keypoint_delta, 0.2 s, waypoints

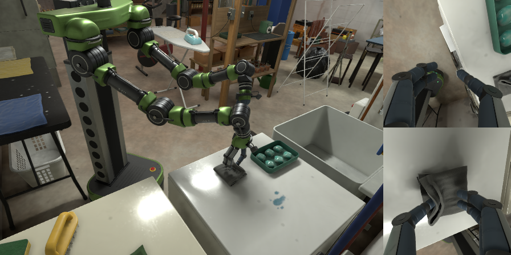R 211 698 718, -23 92 -30, -77 -36 -52, 37, tips 0 -28 145, 12 27 146, -12 27 146. L 276 617 984, 0 100 0, 5 0 -100, 37, tips 0 28 145, 12 -26 146, -12 -26 146. Camera 744, 3 58 82, 100 -5 0

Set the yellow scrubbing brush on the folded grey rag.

R518483513499498500505503504t500500500i500500500m500500500 L500500500501500496500500505t500500500i500500500m500500500
